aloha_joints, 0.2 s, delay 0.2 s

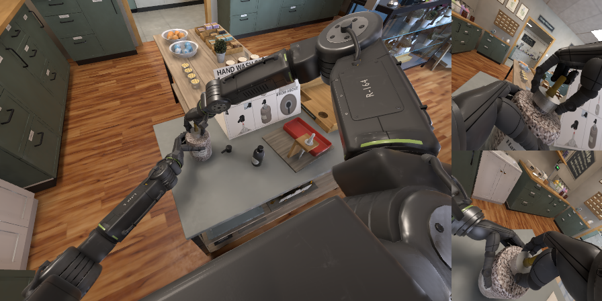R joints 105 37 -129 100 73 -27 39, 559 -115 1005, -2 -2 -100, 80 60 -3, 35, tips 12 16 104, 21 63 106, 5 65 105, -8 35 48, -18 35 43. L joints 34 16 -65 82 -27 -17 147, 561 -107 958, 20 -94 -26, -98 -21 0, 81, tips 13 13 101, 18 -89 104, 3 -88 106, -11 -87 103, -23 -83 89. Torso joints 821. Base. Head -25 54. Camera 121 -30 1482, 53 -25 -81, -42 -91 0
[0.597, 0.281, -1.133, 1.435, -0.464, -0.303, 2.563, 1.00, 0.013, 0.013, 0.101, 0.018, -0.089, 0.104, 0.003, -0.088, 0.106, -0.011, -0.087, 0.103, -0.023, -0.083, 0.089, 1.833, 0.640, -2.248, 1.740, 1.271, -0.478, 0.677, 0.43, 0.012, 0.016, 0.104, 0.021, 0.063, 0.106, 0.005, 0.065, 0.105, -0.008, 0.035, 0.048, -0.018, 0.035, 0.043, 0.821, 0.000, 0.000, 0.000, -0.435, 0.943]

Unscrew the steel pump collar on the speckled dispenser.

[0.606, 0.281, -1.140, 1.433, -0.453, -0.304, 2.563, 0.92, 0.013, 0.003, 0.103, 0.017, -0.076, 0.107, 0.003, -0.082, 0.106, -0.011, -0.085, 0.103, -0.024, -0.085, 0.088, 1.549, 0.677, -1.850, 1.416, 2.120, -0.807, -0.916, 0.24, 0.015, 0.049, 0.092, 0.018, 0.043, 0.100, 0.005, 0.045, 0.098, -0.008, 0.035, 0.047, -0.018, 0.036, 0.043, 0.820, 0.000, 0.000, -0.001, -0.435, 0.942]
